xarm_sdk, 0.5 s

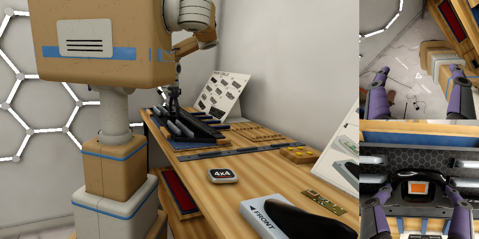R 379 -95 52, 3 -4 -100, 78 62 0, 108, tips 0 -65 146, 0 60 147. L 255 258 171, 0 0 -100, 0 -100 0, 126, tips 0 75 146, 0 -74 147. Base. Camera -627 -462 328, 91 30 -27, 32 -95 3
right.set_servo_cartesian([379.2, -95.2, 52.0, -179.7, 2.9, 128.3])
right.set_gripper_position(730)
right.move_thumb(0.0, -64.5, 146.0)
right.move_index(0.0, 60.4, 147.2)
left.set_servo_cartesian([255.3, 258.1, 171.0, 180.0, 0.1, 0.0])
left.set_gripper_position(850)
left.move_thumb(0.0, 74.6, 146.0)
left.move_index(0.0, -74.1, 146.5)
base.move(0.0, 0.0, 0.0)

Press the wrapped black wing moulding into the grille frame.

right.set_servo_cartesian([378.6, -95.4, 51.8, -179.6, 3.0, 128.2])
right.set_gripper_position(850)
right.move_thumb(0.0, -71.4, 145.8)
right.move_index(0.0, 70.6, 147.2)
left.set_servo_cartesian([254.9, 258.0, 170.7, 179.9, 0.1, 0.0])
base.move(-0.1, -0.1, 0.0)
